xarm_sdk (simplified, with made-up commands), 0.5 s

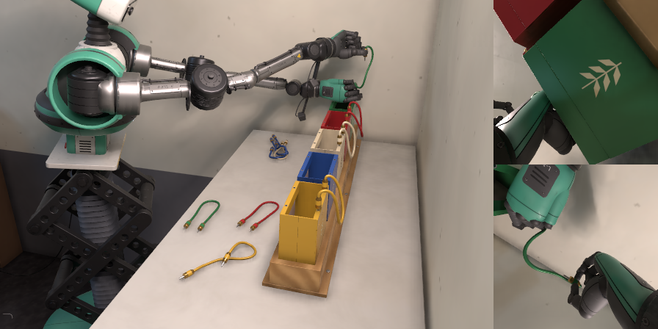R 841 21 353, 98 -21 -2, 21 98 2, 0, tips 18 35 106, 19 56 108, 7 45 63, -10 43 56, -22 42 51. L 857 110 191, 96 29 -3, -30 95 -4, 0, tips 17 -36 105, 19 -56 107, 6 -45 63, -10 -43 56, -22 -42 51. Base. Camera 275 -1361 641, 12 90 -42, 99 -14 -1
right.set_servo_cartesian([840.5, 21.4, 352.6, 143.4, 88.4, 131.2])
right.set_gripper_position(0)
right.move_thumb(18.0, 35.5, 106.3)
right.move_index(18.6, 55.9, 107.7)
right.move_middle(6.8, 44.6, 62.5)
right.move_ring(-10.2, 43.0, 56.0)
right.move_little(-21.9, 41.8, 51.0)
left.set_servo_cartesian([857.4, 109.7, 191.3, -131.9, 87.1, -114.8])
left.set_gripper_position(0)
left.move_thumb(16.5, -35.6, 105.3)
left.move_index(18.6, -55.7, 107.5)
left.move_middle(6.5, -44.8, 62.9)
left.move_ring(-10.0, -43.3, 55.6)
left.move_little(-21.9, -42.0, 50.7)
base.move(0.0, 0.0, 0.0)

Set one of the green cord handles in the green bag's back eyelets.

right.set_servo_cartesian([841.8, 21.7, 351.7, 145.8, 88.4, 133.5])
right.move_thumb(19.8, 48.7, 100.0)
right.move_index(21.8, 41.9, 97.8)
right.move_middle(6.7, 44.6, 62.5)
right.move_ring(-10.4, 42.8, 55.6)
right.move_little(-21.5, 41.8, 51.0)
left.set_servo_cartesian([857.8, 110.9, 186.3, -137.2, 87.2, -120.1])
left.move_thumb(19.6, -49.3, 98.4)
left.move_index(21.8, -42.6, 99.4)
left.move_middle(6.5, -44.9, 62.9)
left.move_ring(-10.1, -43.6, 55.4)
left.move_little(-21.4, -41.5, 51.0)
base.move(0.0, 0.2, 0.0)
